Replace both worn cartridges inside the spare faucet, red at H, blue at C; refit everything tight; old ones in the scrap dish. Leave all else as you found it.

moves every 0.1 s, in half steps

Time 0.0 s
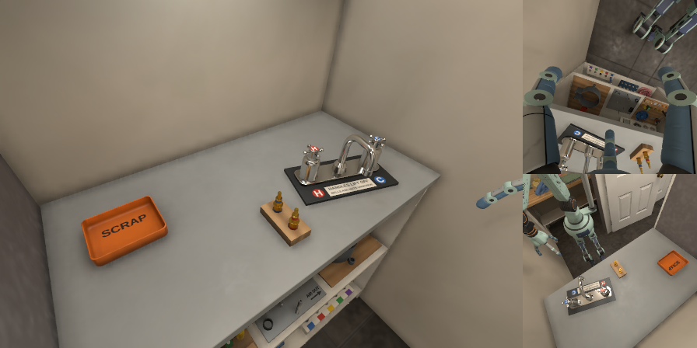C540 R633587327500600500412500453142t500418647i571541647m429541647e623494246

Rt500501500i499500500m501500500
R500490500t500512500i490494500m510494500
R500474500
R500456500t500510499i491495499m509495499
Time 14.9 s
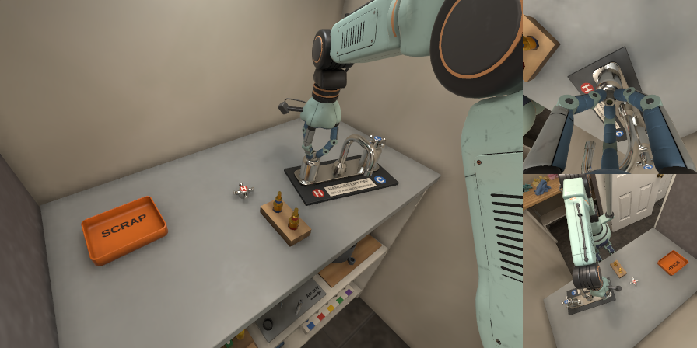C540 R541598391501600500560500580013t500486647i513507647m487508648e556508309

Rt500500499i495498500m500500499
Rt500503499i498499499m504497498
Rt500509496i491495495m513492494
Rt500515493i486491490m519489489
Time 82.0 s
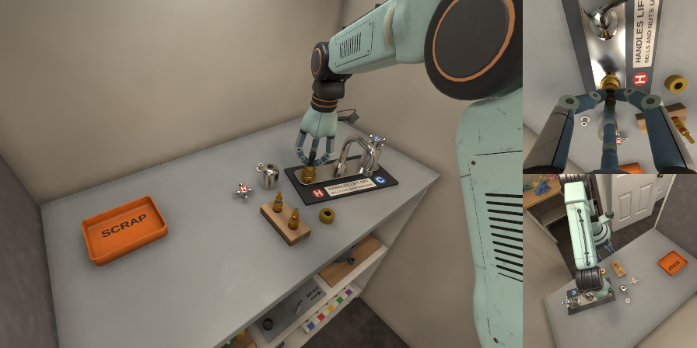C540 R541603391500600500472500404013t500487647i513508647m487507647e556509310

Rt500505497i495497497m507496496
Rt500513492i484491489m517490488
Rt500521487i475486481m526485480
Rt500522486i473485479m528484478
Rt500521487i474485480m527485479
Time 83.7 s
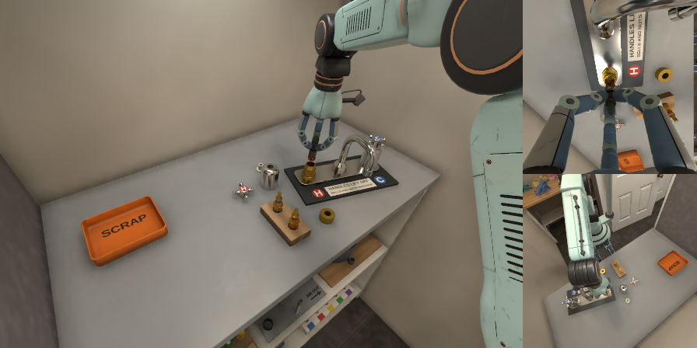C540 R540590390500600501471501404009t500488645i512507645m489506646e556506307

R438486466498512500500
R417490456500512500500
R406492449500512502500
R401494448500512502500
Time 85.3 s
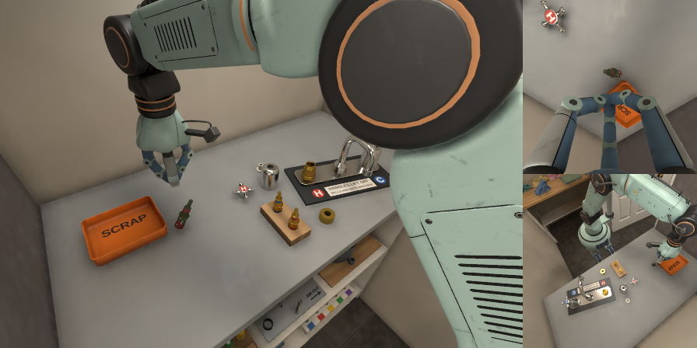C540 R462589349500600500438500421000t500496642i507504643m494503643e528512295

Rt500498504i500501503
Rt500502501i497499500m504498500
Rt500504500i496498500m504498500
Ri496497500m505497500
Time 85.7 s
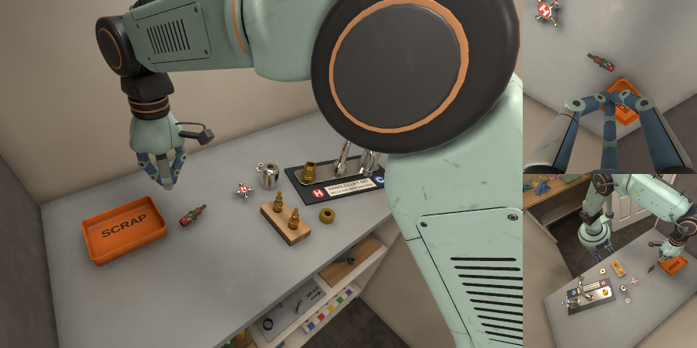C540 R459589348500600500438499422000t500493647i508505647m493504647e527512295

R500500500t500504498i497498498m504498498
Rt500506497i494496496m507496496
hold
R500502500500504500500t500505498i495497498m505497497
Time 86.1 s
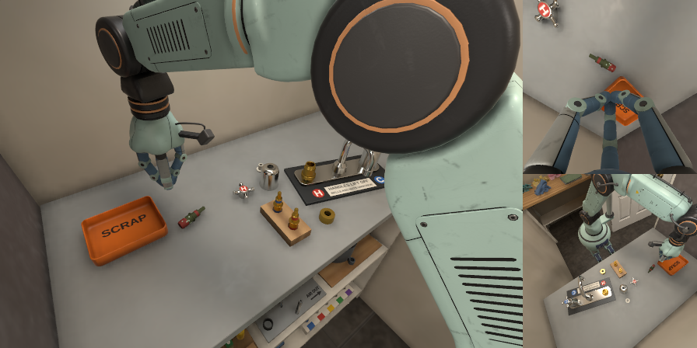C540 R459589348500600500438499422000t500494647i507504647m493504647e527512295

R502504502500516500500t500495499i503501499m497501498
R503508503500532498500t500482500i514508500m486508500
R507512504500550498500t500476500i520511500m480511500
R509516504500566500500t500480500
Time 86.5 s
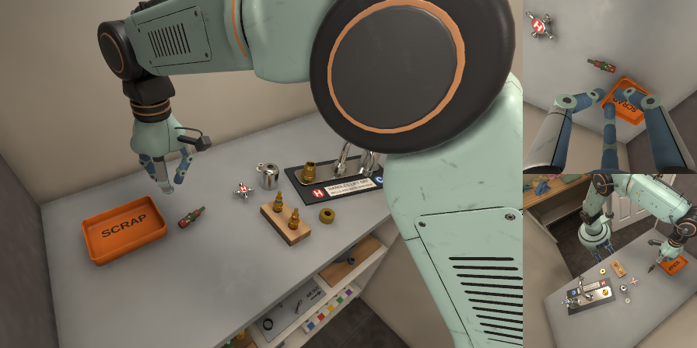C540 R460591348500600500421500438025t500478647i517510647m483510647e527512296

R511518506500580500500m489506500
R510522508500590500500
R510526508500594500500
R513526507500592500500
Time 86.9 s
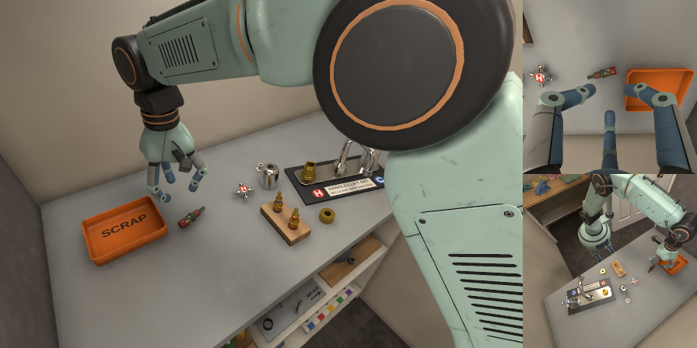C540 R462596350500600500400500498047t500468647i527516647m473516647e528512296

R513526507500588500500
R511526506500580500500
R509524506500568500500
R505520505500552500500
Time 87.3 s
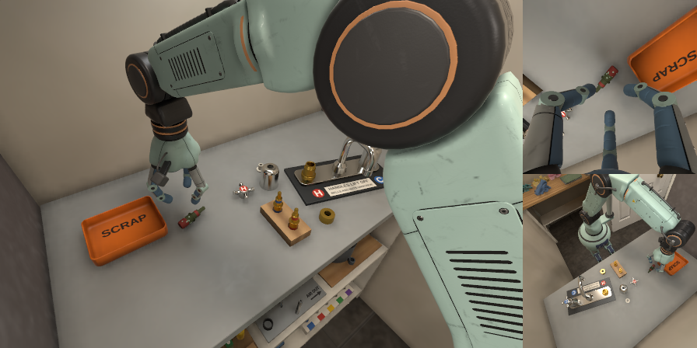C540 R465601351500600500416500555047t500468647i527516647m472516647e528512297

R503516503500532500500
R502514500500518500500
R500510500500508500500
R500506500
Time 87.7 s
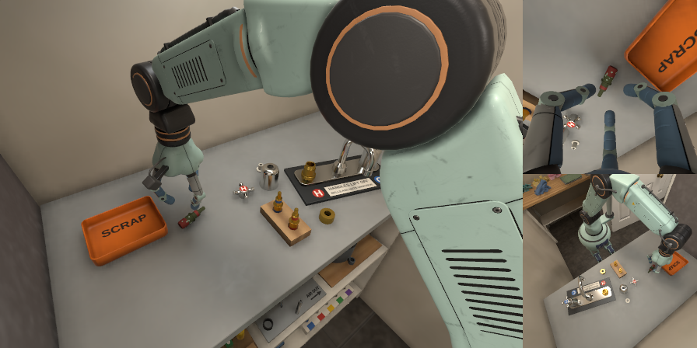C540 R465604352500600500427500568047t500468647i527516647m472516647e528513298

R500504500
hold
hold
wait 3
R498502500
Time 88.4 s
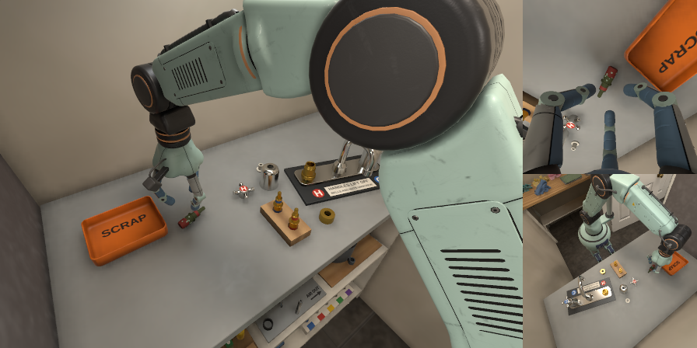C540 R465605352500600500427500568047t500468647i527516647m472516647e528513298

hold
hold
R500518498500494500500t500502500i499499500m502499500
R499536496500490500500
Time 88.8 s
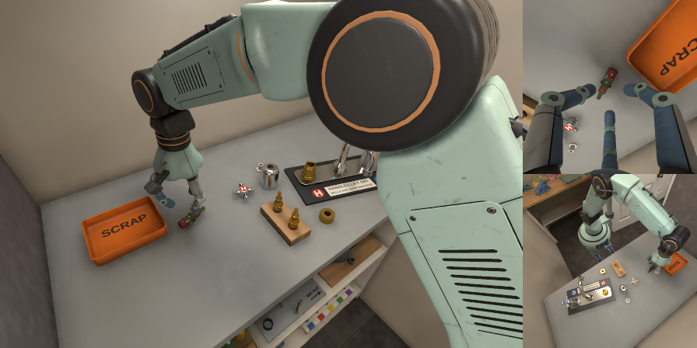C540 R465608351500600500425500566046t500469647i527515647m473515647e527514298

R498546498500492500500
R500550500500496500500
R500542500
R500530500
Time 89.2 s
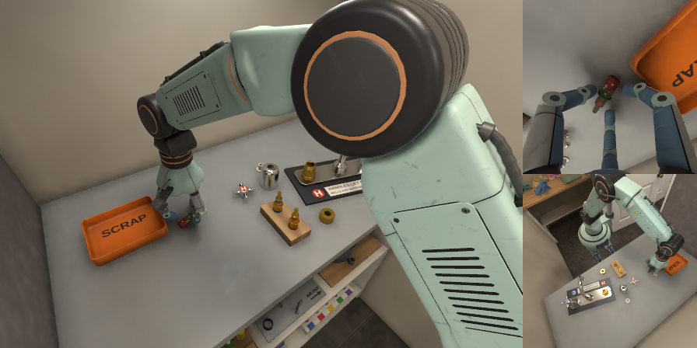C540 R465617351500600500423500564044t500470647i526515647m474515647e525517300

R500522500
R500518500
R500510500
hold
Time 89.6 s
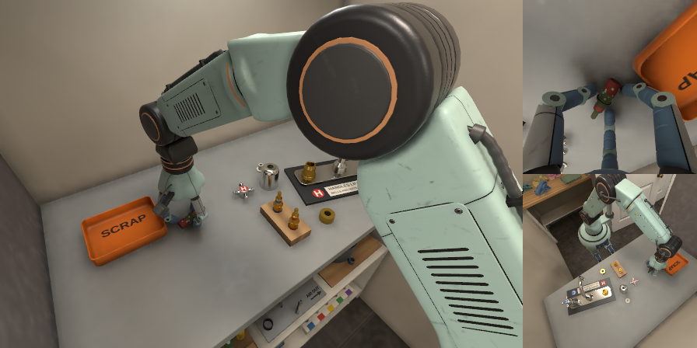C540 R465620351500600500423500564044t500470647i526515647m474515647e524518301

Ri500501500
Rt500505500i495498500m505498500
hold
Rt500505500m505497500
Rt500505500i495497500m505497500
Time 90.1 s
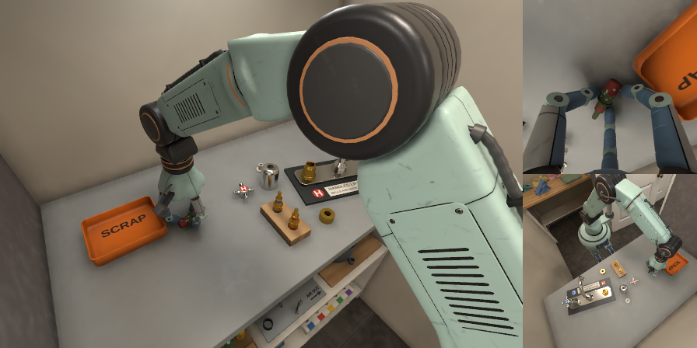C540 R465620351500600500423500564035t500475647i523513647m478513647e525518301

Rt500505500i495497500m505497500
Rt500505500i495497500m505497500
Rt500501500i495497500m505497500
Ri500499500m505497500
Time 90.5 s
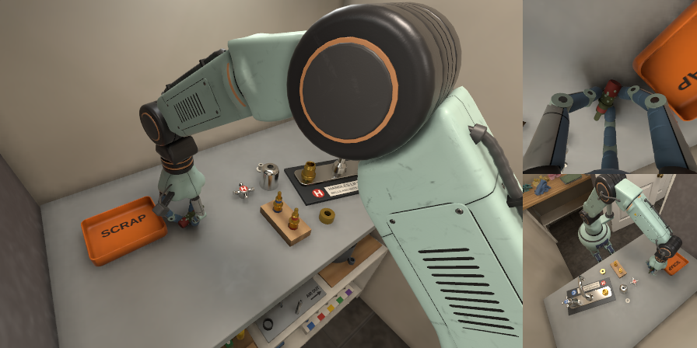C540 R465620351500600500423500564026t500478647i518511647m482511647e525518301

Rm505497499
Rm505497499
Rm505496499
hold
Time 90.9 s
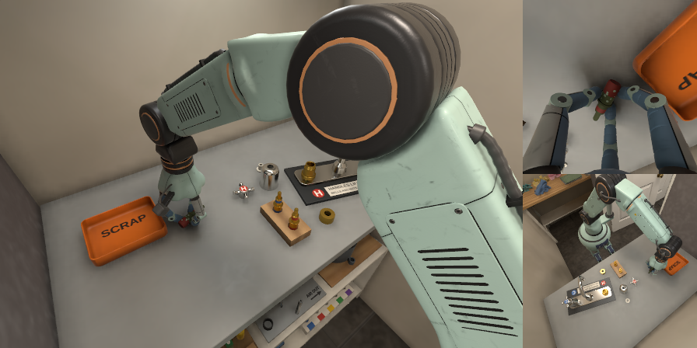C540 R465620351500600500423500564024t500478647i518511647m486509647e524518301

Rm505496500
hold
Rm505496500
Rm506496499
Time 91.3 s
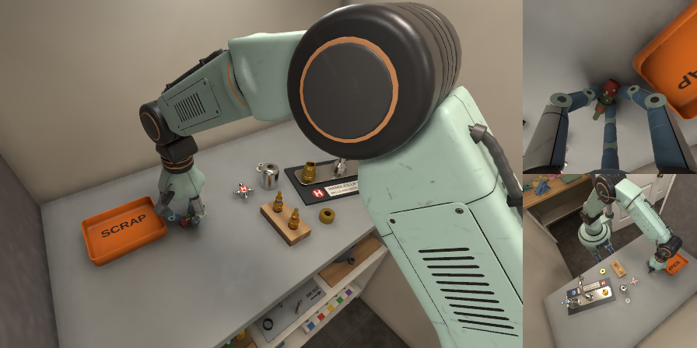C540 R465619351500600500423500564023t500477647i519510647m488508648e525517301

Rm507495499
Rt500503499i498499499m503497498
Rt500508497i493496497m507494495
Rt500513495i488493494m511491492
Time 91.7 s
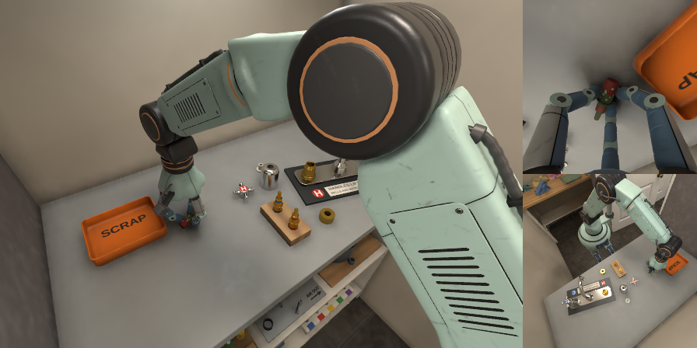C540 R465620351500600500423500564018t500477647i515508645m491508647e525517301

Rt500515494i487493493m514489491
Rt500513495i492495496m511488492
Ri496496498m508488494
Rm506487494
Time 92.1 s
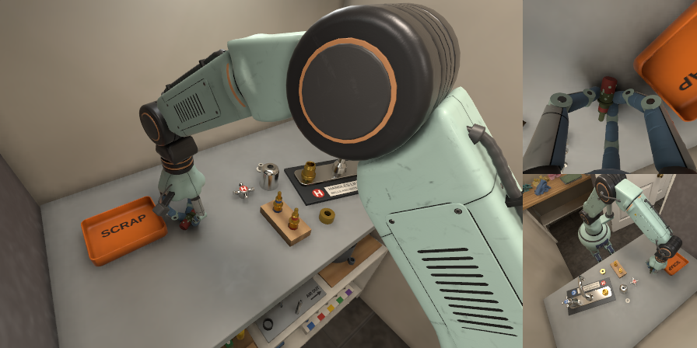C540 R465620351500600500423500564012t500478647i510507643m496507645e524518301

hold
Ri497495498m505487495
hold
hold
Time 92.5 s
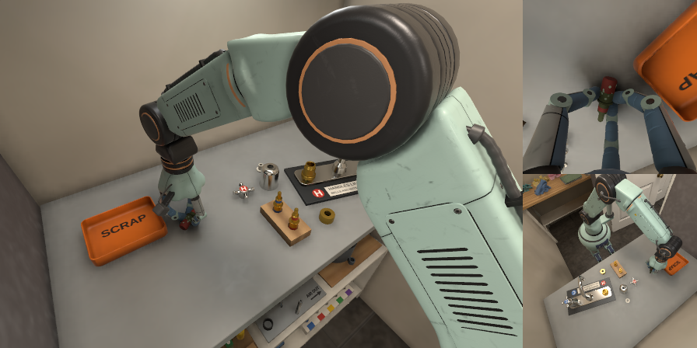C540 R465620351500600500423500564012t500478647i510506643m495507646e524518301

R498490500t500513494i498495498m504486494
R498476500
R500466500
R497462497500502500500t500514494i499496499m503486495
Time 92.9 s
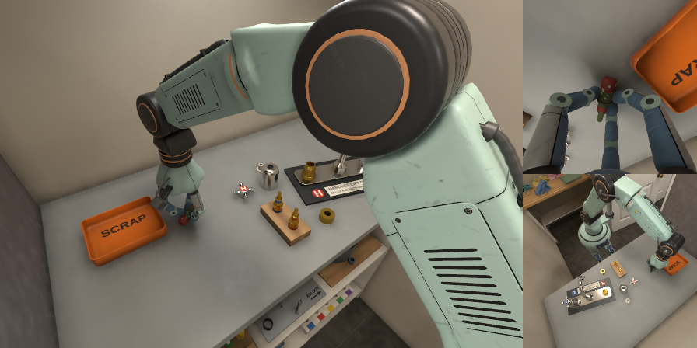C540 R465615351500600500423500564012t500477647i510506643m495506645e525516300

R479454493500506500500
R456448486500512500500
R431454479500514500500t500515494i500496499m503486495
R411462475500512500500
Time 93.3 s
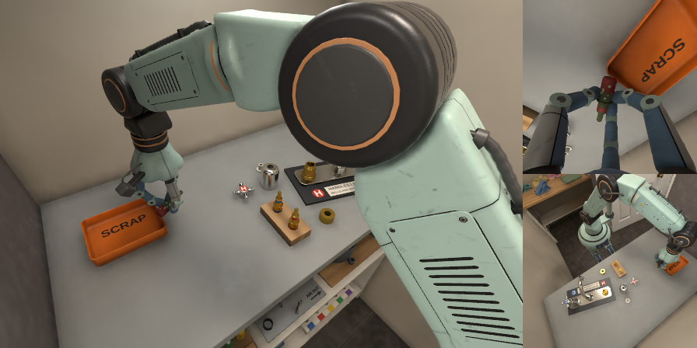C540 R454604348500600500429500570012t500477647i510506643m495506646e523517298

R402472471500512500500
R400484470500514500500i501495499m503487495
R410502473500514502500
R423516477500512502500
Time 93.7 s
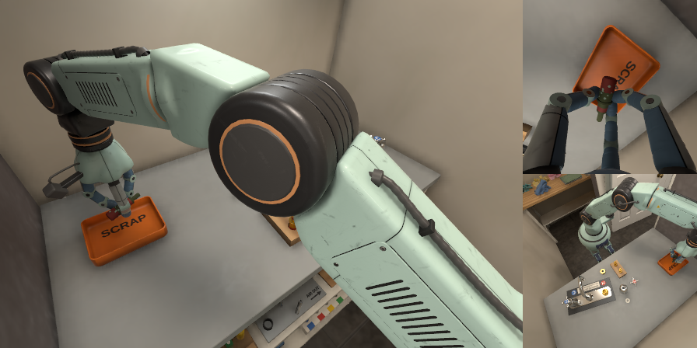C540 R433602341500600500436500577013t500477647i510505643m495506646e509530298

R453524488500510500500
R478526495500506500500
R494518499
R500508500i500494499m503490496
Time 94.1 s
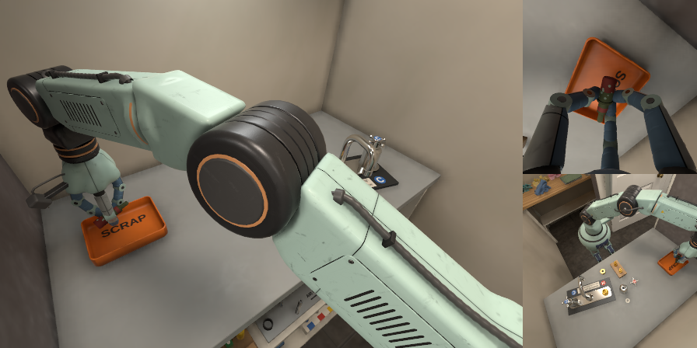C540 R428607340500600500439500579012t500477647i511505643m494505646e504537298

R502504500
hold
R500500500
hold
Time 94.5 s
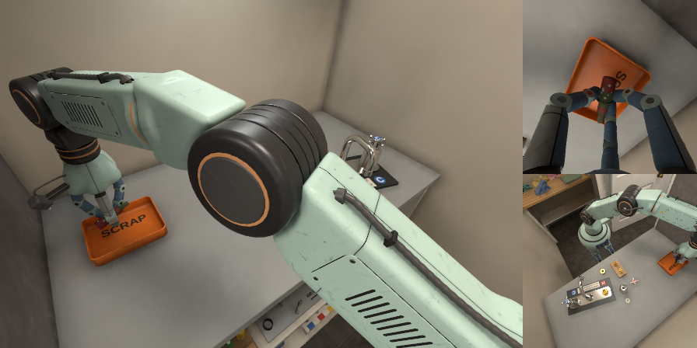C540 R429607340500600500439500579013t500477647i511505644m494505646e504537298

hold
R500522500
R500542500500502502500
R500544500
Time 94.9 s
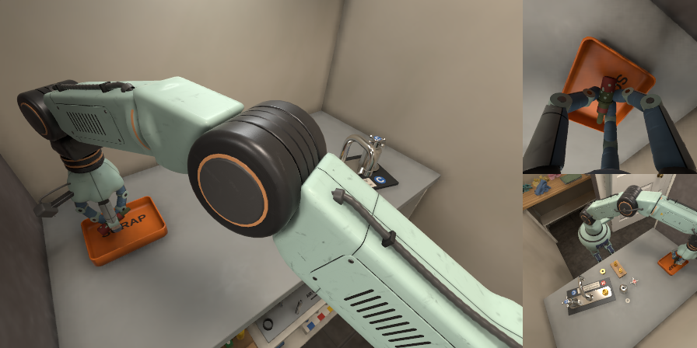C540 R429613340500600500440500580013t500477647i512505644m494505646e504538298

R500536500
R500530500
R500522500t500515493m503490496
R500510500
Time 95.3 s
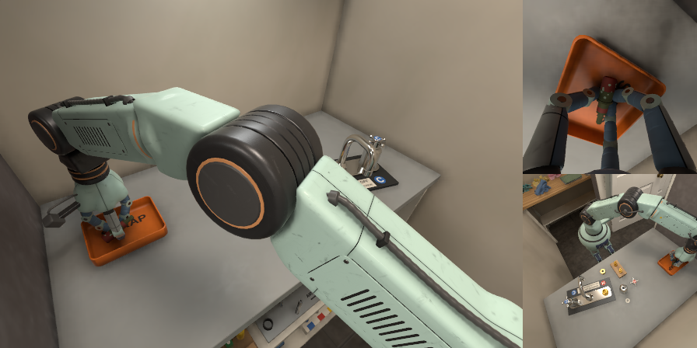C540 R429619340500600500440500580013t500477647i512505644m494505646e503539299

R500502500
hold
hold
R500502500
R500504500
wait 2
R500500500
hold
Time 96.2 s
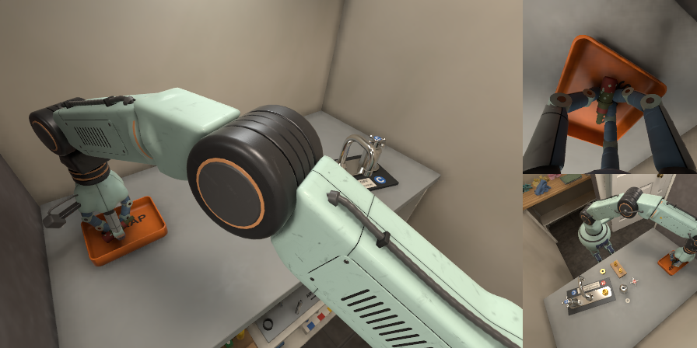C540 R429619340499600500440500580013t500478647i512505644m493505646e503539299

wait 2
R500502500t500509497i499497499m503495498
R500504500502498498500t500502500i500499500m500499500
Rt500498500i502501500m498501500
R500500502t500496500i504501500m496501500
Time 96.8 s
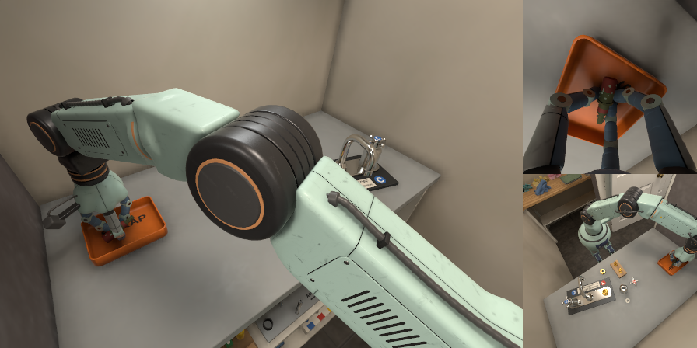C540 R429619340500600500439500579015t500477647i512506644m493507646e503539298

R500484502t500491500i508504501m489505500
R500462500t500489500i512507502m481509500
R502442498m484508500
R506432499500498500500t500505500i501502502m495501501
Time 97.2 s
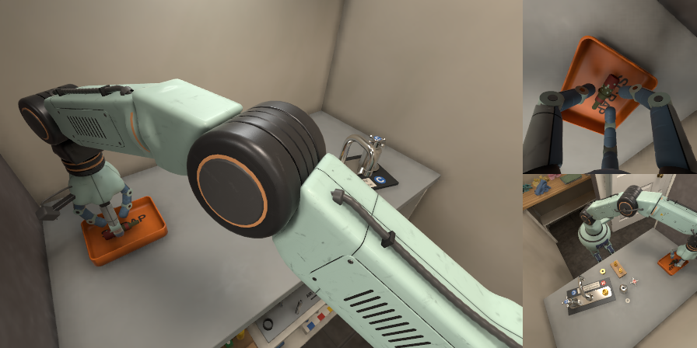C540 R429611340500600501439500579041t500466647i523512646m478514646e504537298

R520422500500492500500t500505500m502498500
R541416501500488500500t500502499i498500499m502498499
R567420502500486500500t500505498i492496497m509495497
R584434501500486500500t500502499i497499499m502499499
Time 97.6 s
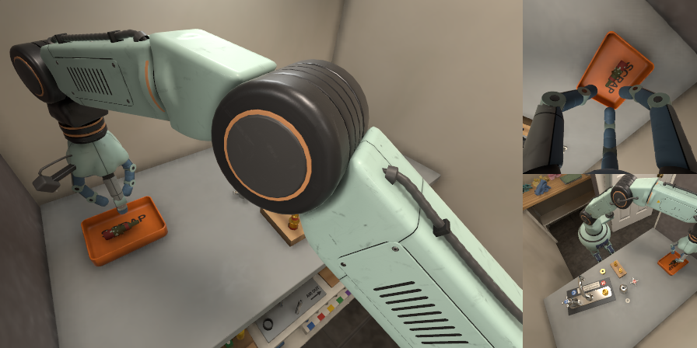C540 R437594340499600501433499574034t500471646i520511646m480511646e512525296

R594448502498486498500t500506499i494496498m506497498
R600462501498488498500t500508498i491495496m508495496
R604472502500488498500t500509497i489494495m510494495
R608476503500486500500t500500502i506504503m495503503
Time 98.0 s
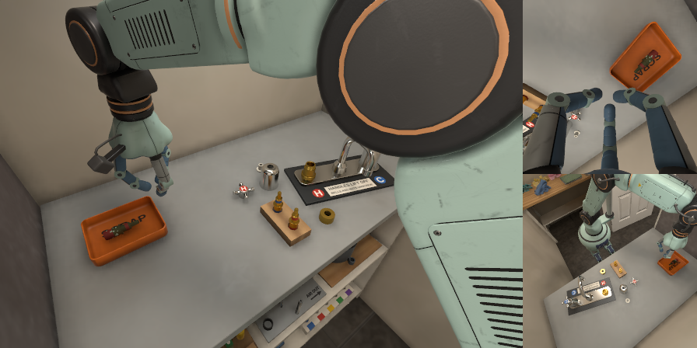C540 R459585341500600501426499567014t500480644i510506642m489506642e529508291

R608484503500486500500t500496503
R606490502498486498500
R608492503498486498500
R608496503500488498500
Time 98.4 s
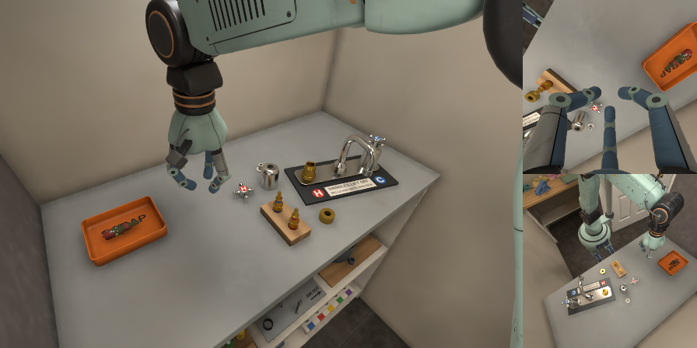C540 R482583341499600500419499559029t500477647i519512647m481511646e545498284

R610502501500488498500i501500500
R608506503500486498500
R605510504500486498500
R606514502500486498500
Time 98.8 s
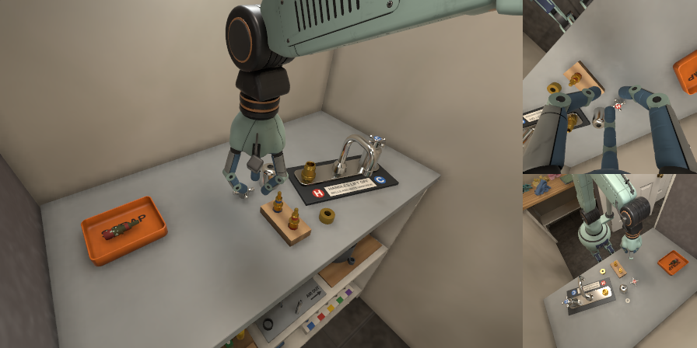C540 R506584342499600501414499550030t500476647i520512647m480511647e557492276

R598522500500488498500
R584528501500488498500
R551528503498490498500
R522524503498492498500
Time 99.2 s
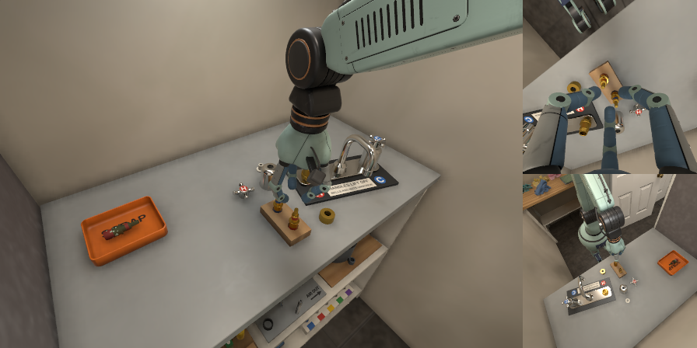C540 R524589342499600500410499543030t500476647i520512647m480511647e561491272

R506516501500496498500
R502508500
R500504500
hold
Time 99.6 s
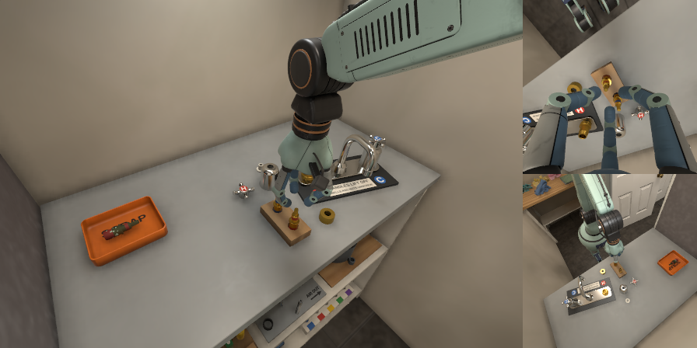C540 R524591342500600500409500541030t500476647i520512647m480511647e561491272

hold
hold
R507516508
R512534513
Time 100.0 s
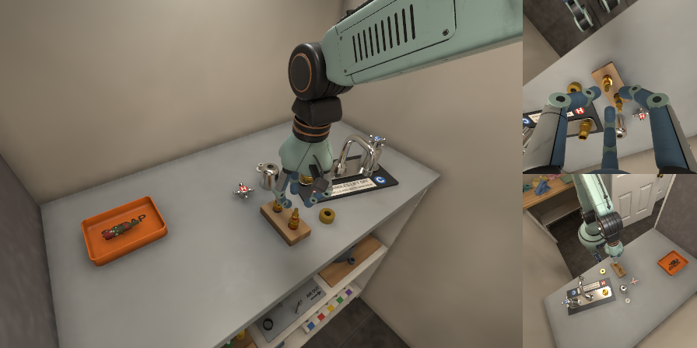C540 R525594343500600500409500541030t500476647i520512647m480511647e561491273

R510546512
R505550507
R502552502500500500500
R502546502t500505500i496498500m504498500
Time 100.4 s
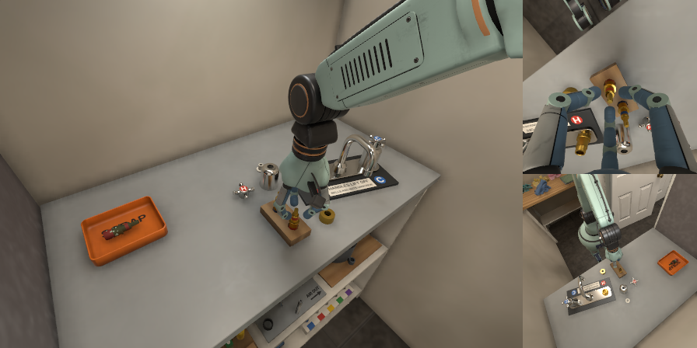C540 R526605344500600500409500541030t500477647i520512647m480511647e558493279

R500534502
R500522500t500505500i496498500m505497500
R500510498t500505500i496497500m505497500
Rt500505500i496497500m505497500
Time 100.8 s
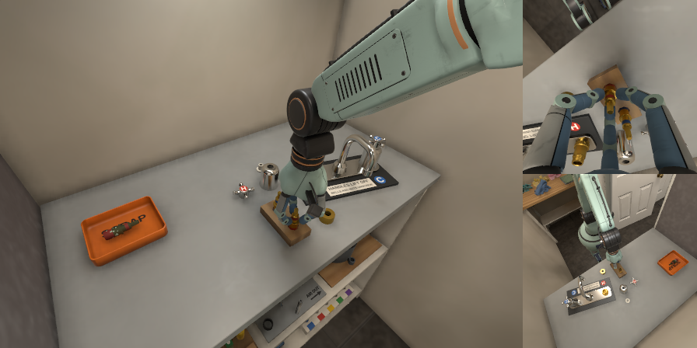C540 R526609344500600500409500541018t500484647i515509647m486508647e557494281

Rt500505500i496497500m505497500
Rt500505500i495498500m505497500
Rt500501499i498499499m502499499
Rt500509495i488493493m512493492
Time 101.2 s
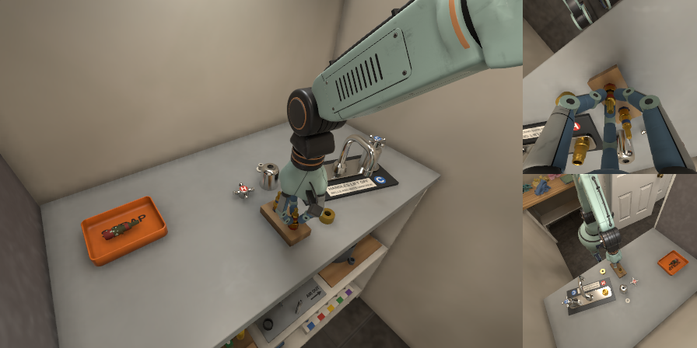C540 R526609344500600500409500541013t500486647i513507647m488507647e557494281

Rt500518489i478487484m523487483
Rt500523486i472484479m528484478
hold
hold
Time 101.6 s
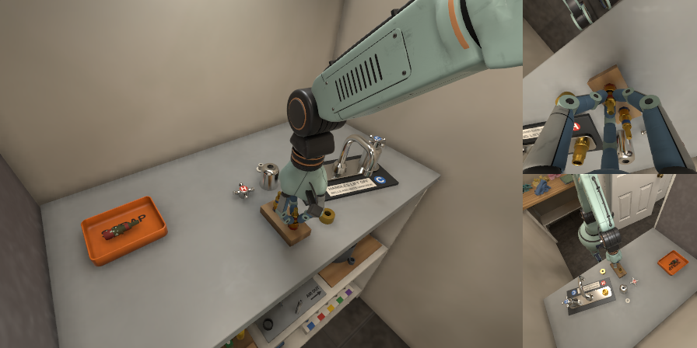C540 R526609344500600500409500541009t500488646i512506646m490506646e557494281

R500486500
R500470500500498500500t500521487
R502460502500494500500
R504456509500484500500
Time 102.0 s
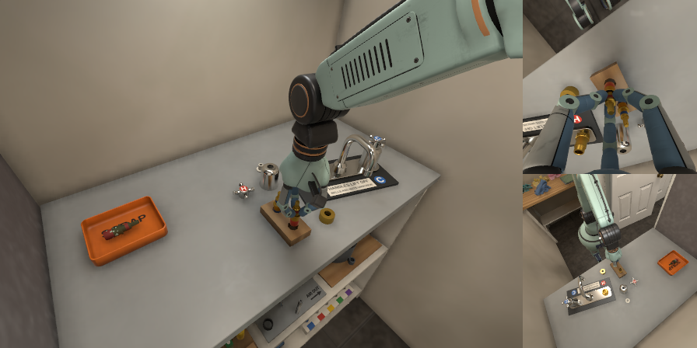C540 R527602345500600500407500538009t500488646i512506646m490506646e558493279

R509452533500468500500
R519452555498450500500
R525458575498428500500
R527462585500410500500
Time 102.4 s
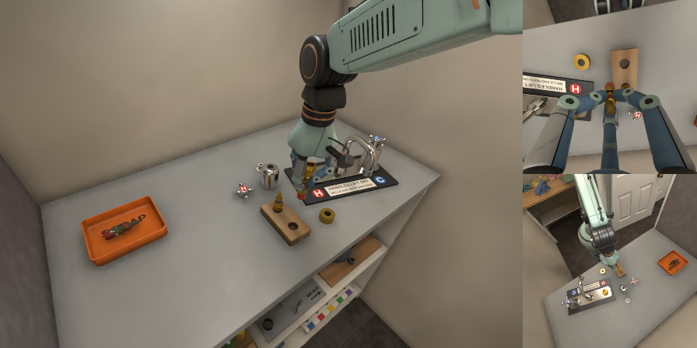C540 R531592358500600499400500494009t500488646i512506646m490506646e558494282

R528470590502400500500
R529476592502394500500
R531484593502396498500
R530492590502402498500
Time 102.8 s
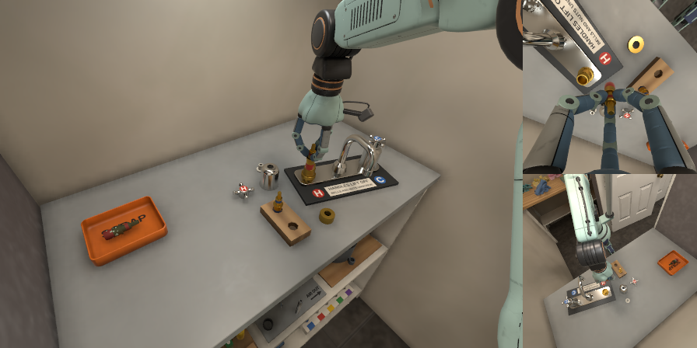C540 R537588378500600500432500426009t500488646i512506646m490506646e557500295

R528504582502418500500
R522514568502436500500
R514520542502458500500
R504522517502476500500
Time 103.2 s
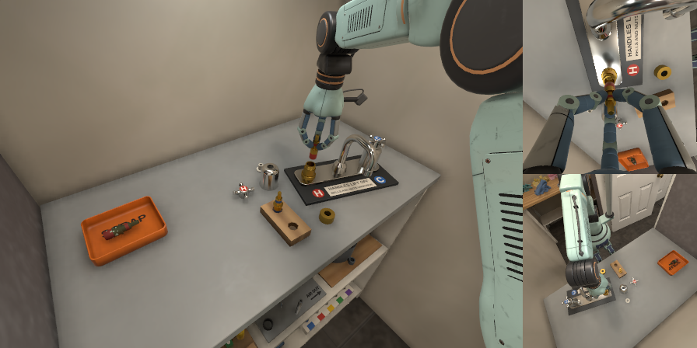C540 R542591391500600500468499405009t500488646i512506646m490506646e557507307

R500516502502490500500
R498510500
R500504500
hold
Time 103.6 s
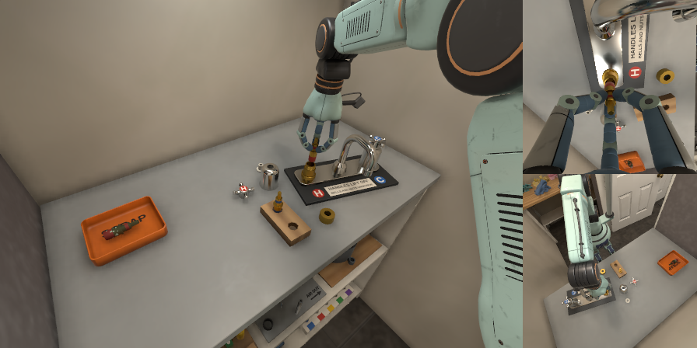C540 R541593391500600500471500404009t500488646i512506646m490506646e557507308

hold
hold
R500502500
R500508500500500498500
R498510498
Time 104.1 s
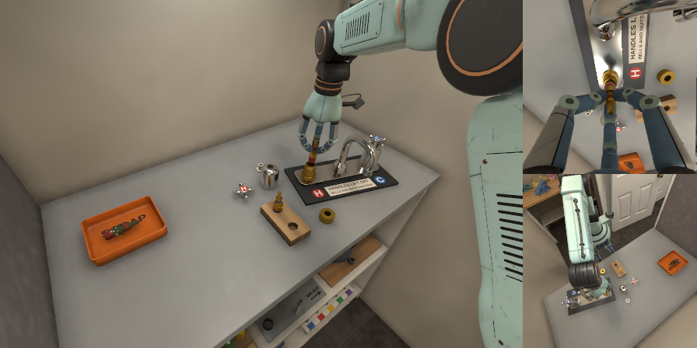C540 R542594391500600500471500404009t500488646i512506646m490506646e556507308

R498510498
R500510498
R500510500
R500510500
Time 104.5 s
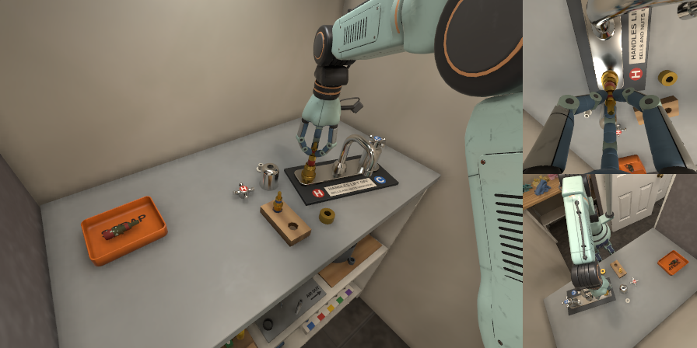C540 R541596390500600500471500404009t500488646i512506646m490506646e556508308

R500510500
R500510500
R502514500498500500500
R502518500
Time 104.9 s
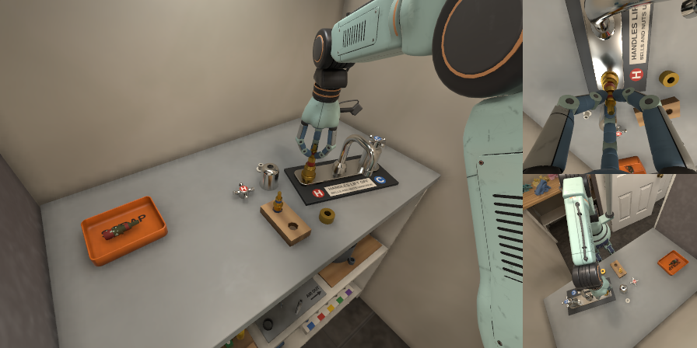C540 R541597390500600500471500404009t500488646i512506646m490506646e556508309

R502518500
R500520500
R500522500
R502522500i472486479m526485480
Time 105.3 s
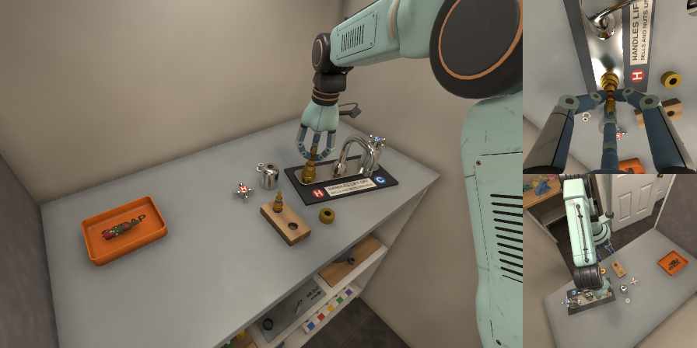C540 R541600390500600500471500404009t500488646i512506646m490506646e556508309

R502522500
R502522500
R502522500
R502522500
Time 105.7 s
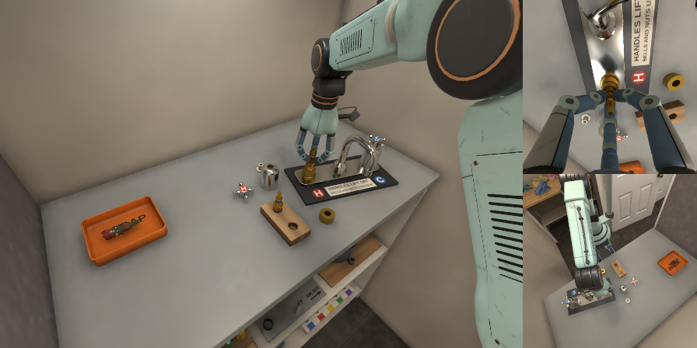C540 R541602390500600500471500404009t500488646i512507646m490506646e556509310

R502522500
R502522500
R502522500
R502522500
